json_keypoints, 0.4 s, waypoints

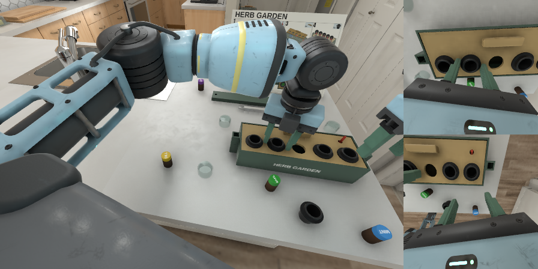R 521 -199 1068, 1 2 -100, 49 -87 -1, 62. L 524 -17 999, 1 0 -100, -1 -100 0, 46. Base. Head 26 47. Camera 172 35 1342, 61 30 -73, 43 -90 0
{"right": {"points": [519.4, -201.0, 1188.1, 500.7, -163.0, 1068.5, 541.3, -234.5, 1067.7]}, "left": {"points": [522.7, -16.5, 1119.4, 523.2, -50.0, 999.6, 524.2, 15.8, 999.2]}, "base": [0.0, 0.0, 0.000], "head": [0.449, 0.820]}

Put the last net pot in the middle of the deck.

{"right": {"points": [473.0, -172.9, 1164.1, 453.4, -135.2, 1044.6, 494.8, -206.3, 1043.7]}, "left": {"points": [506.3, 14.0, 1143.8, 507.2, -19.6, 1024.0, 507.9, 46.2, 1023.6]}, "base": [0.0, -0.1, 0.000], "head": [0.446, 0.819]}
